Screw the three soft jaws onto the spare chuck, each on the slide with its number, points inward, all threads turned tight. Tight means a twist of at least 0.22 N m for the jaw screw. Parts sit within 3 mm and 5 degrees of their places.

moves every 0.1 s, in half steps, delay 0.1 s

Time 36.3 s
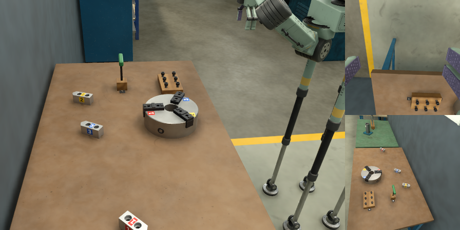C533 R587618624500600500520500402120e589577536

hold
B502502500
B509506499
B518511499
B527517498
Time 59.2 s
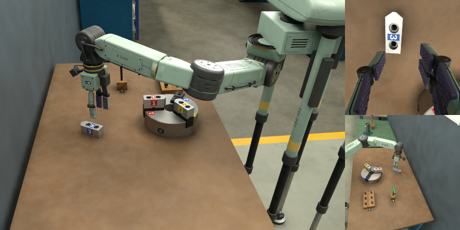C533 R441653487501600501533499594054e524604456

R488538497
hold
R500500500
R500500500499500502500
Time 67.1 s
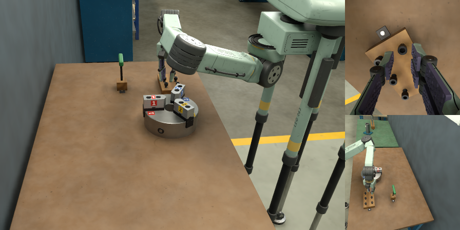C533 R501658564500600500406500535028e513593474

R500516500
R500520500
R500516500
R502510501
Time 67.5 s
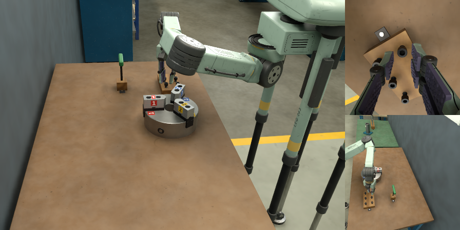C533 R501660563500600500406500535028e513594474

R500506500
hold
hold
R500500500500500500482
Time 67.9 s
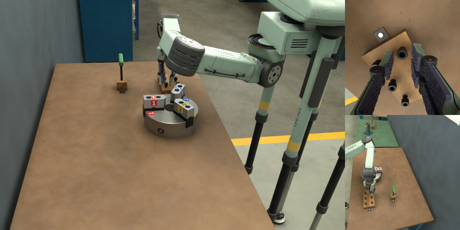C533 R501662564500600500406500535028e513595474

hold
hold
hold
hold
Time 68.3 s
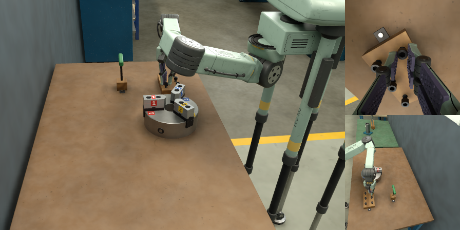C533 R501662564500600500406500535014e513595474

hold
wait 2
R500476500
R500448500
R501416498e513470498
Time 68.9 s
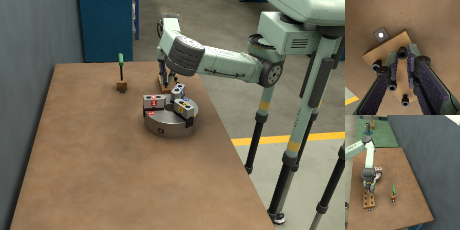C533 R501660563500600500406500535014e513594474

R502400492e518466497
R505394475e528466483
R512404453
R518426426
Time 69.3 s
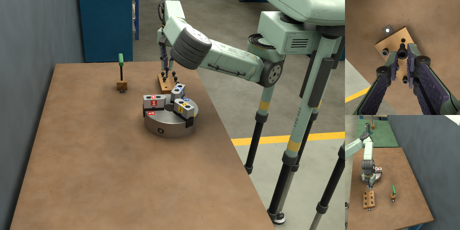C533 R501641561500600500406500535014e517587472

R522454404
R524478392e569526416
R525492387e573540415
R524500390e580538421
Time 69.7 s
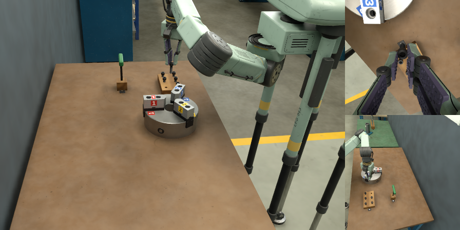C533 R506630543499600501406499535014e530587458

R522504398e597510433
R518512424e581504453
R512520453
R504520478
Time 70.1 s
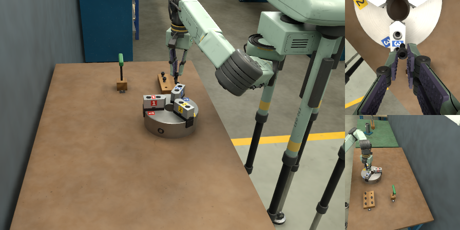C533 R510631523500600500406500535014e548592444

R500514492
hold
hold
hold
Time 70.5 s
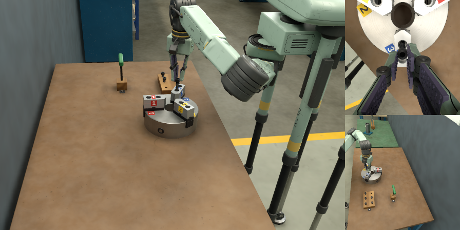C533 R511634520500600500406500535014e550594442

R500510500
R500520500
R498522499
R498518499
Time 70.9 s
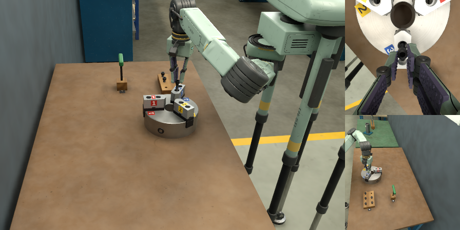C533 R511636520500600500406500535014e550595442

R500520500
R502526501
R500526500
R500522500
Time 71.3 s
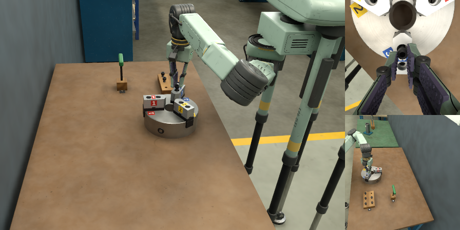C533 R511641520500600500406500535014e550597441

R500514500
R500508500500500500512
R500504500
hold
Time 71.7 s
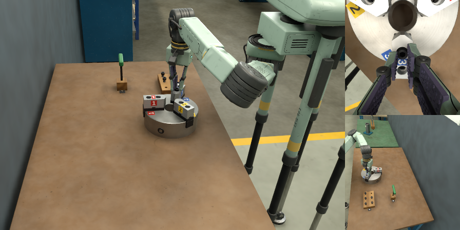C533 R511644520500600500406500535016e550598441

hold
hold
hold
R500484513500502500500
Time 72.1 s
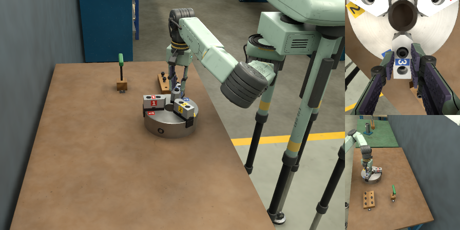C533 R511644520500600500406500535026e550598441

R501468532
R503472568500506500500e444466540
R506488600500510500503e420462560
R508500613500510500503e413460576
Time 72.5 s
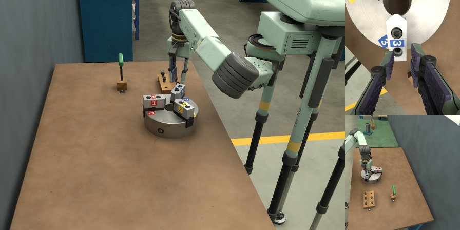C533 R511639530500600500407500538026e544594445

R508502619500510500500e414458587
R508510615502510501500e421466591
R507522611502510501500e416494592
R504550591502508501500e418532578
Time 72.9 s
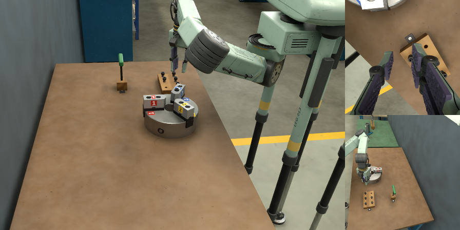C533 R513640554500600499411500545029e527585463

R503574561502506501500e438544553
R503578532
R501560511
R499538502
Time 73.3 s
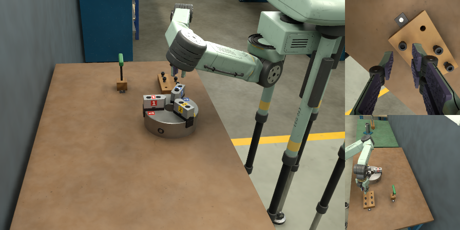C533 R514654566500600499412500548029e513591475

R500518500
hold
hold
R498500499
hold
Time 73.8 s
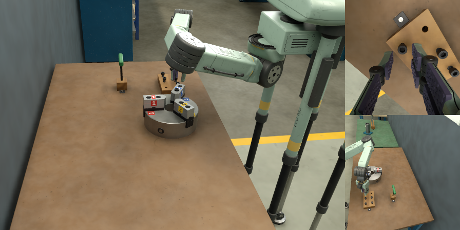C533 R514658566500600500412500548029e513593475

R500502500500500500497
R500508500
R500516500
R500520500
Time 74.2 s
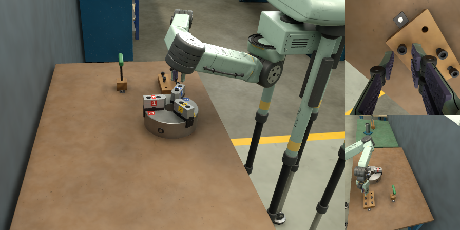C533 R513658566500600500412500548026e512593475

R500518500
R500512500
hold
hold
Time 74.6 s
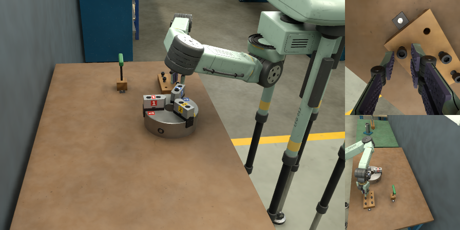C533 R513662566500600500412500548026e512594475

R500500500500500500484
hold
hold
hold
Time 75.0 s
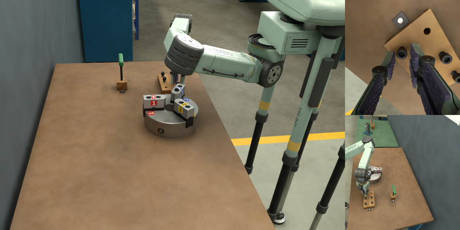C533 R513662566500600500412500548020e512594475

hold
hold
R500502500500500500496
R500502500500500500505
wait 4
R500478500
R500452500
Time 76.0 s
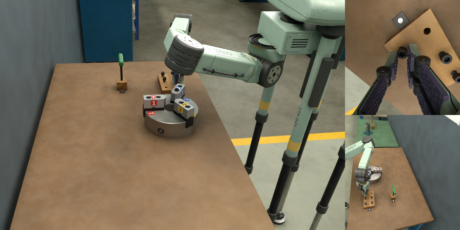C533 R513662566500600500412500548014e512594475

R501424498e511478497
R499408496
R501402484
R500404466500496500500
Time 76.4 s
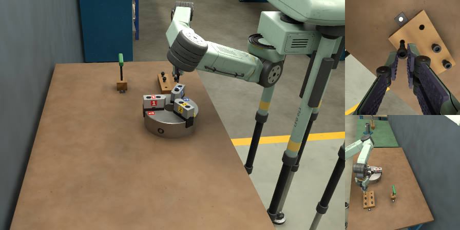C533 R513648565499600500412499548014e514590475

R501422440500492500500
R499446418499490498500e550506436
R500470402499490498500e557526421
R500488394498488499500e564534417
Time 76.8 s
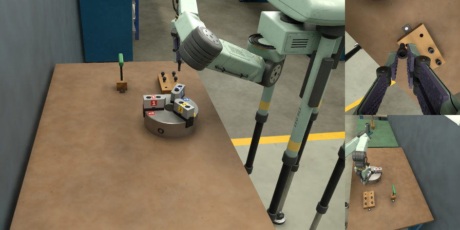C533 R514631554499600501410499544014e524586465

R502498394498488499500e584516421
R500504408498490499500e588502434
R501512434498494499500e566506455
R499520462498496499500e533512474
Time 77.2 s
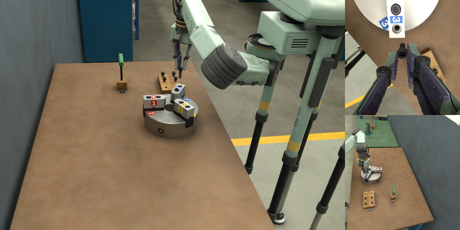C533 R514630533500600501407499537014e540590449

R498520485
R499512496
hold
R500502500
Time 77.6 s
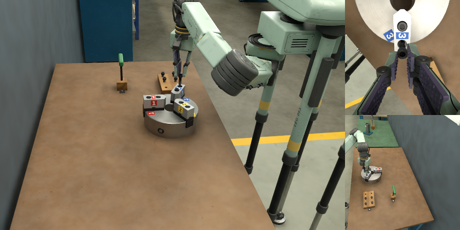C533 R514633528500600500406500535014e544592446

hold
hold
R500510500
R500518500
R500522500
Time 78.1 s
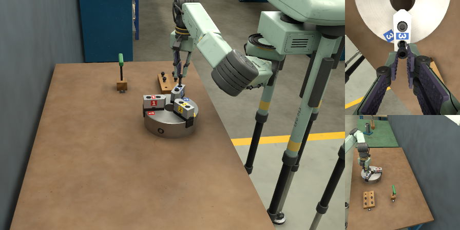C533 R514634528500600500406500535014e544593446

R502520501
R502522501
R500524500
R500526500
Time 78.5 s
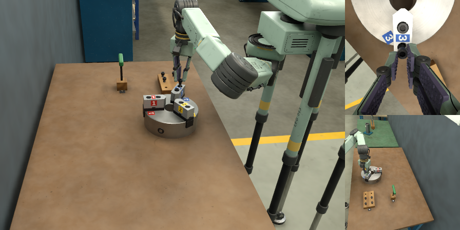C533 R514639528500600500406500535014e544594445

R500522500
R500514500
R500508500500500500512
hold
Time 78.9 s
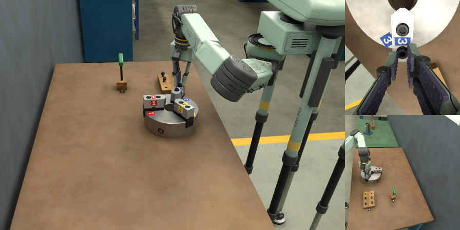C533 R514643528500600500406500535014e544596444

hold
hold
hold
hold
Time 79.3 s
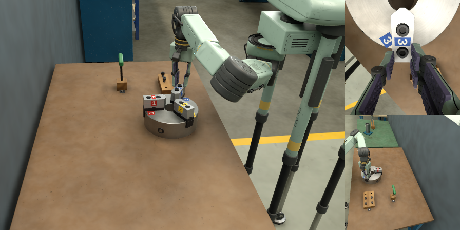C533 R514644528500600500406500535026e544596444

R497484510500506500500
R493468523500514500500
R485472552500534500503e442490539
R477490579500552500500e413500562
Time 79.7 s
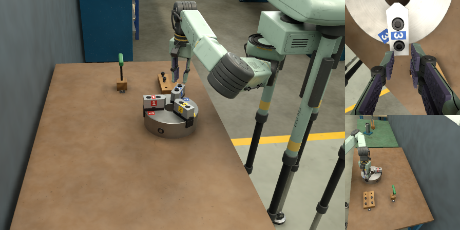C533 R513640532500600500409500542026e542595446

R470502595500562500500e402504577
R468500601500564500500e405502587
R471498606500568500500e408508594
R469502604502568501500
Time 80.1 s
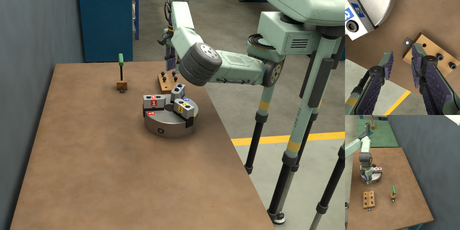C533 R507639551501600499436501577029e523595461

R470516600502566501500
R472534594501560502500
R480558567501542502500
R488576540502528501500
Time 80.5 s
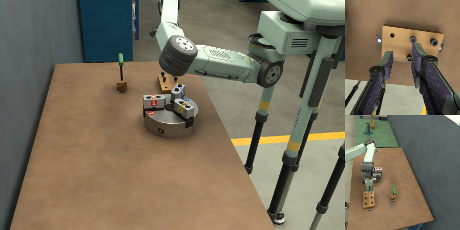C533 R501644571500600499475501597029e508598481

R494568515502512501500e486544506
R499550504
R500528500
R500514500
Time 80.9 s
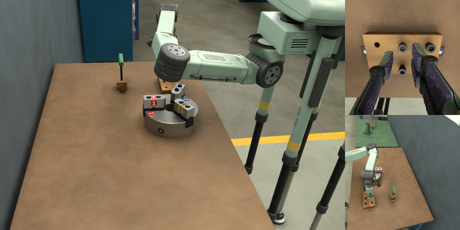C533 R500656575500600500484500599029e503605485

hold
hold
hold
R500510500500500500497
R498518499
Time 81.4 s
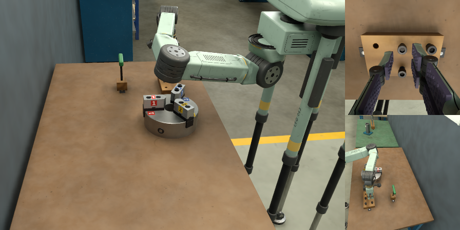C533 R500658575500600500483500599029e503606485

R500520500
R500516500
R500512500
hold
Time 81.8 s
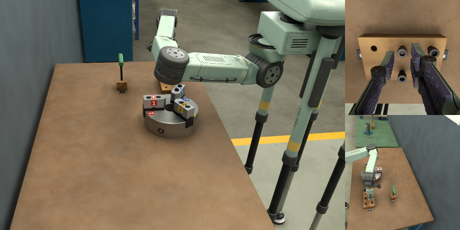C533 R500661575500600500483500599026e503608485

hold
R500500500500500500484
hold
hold
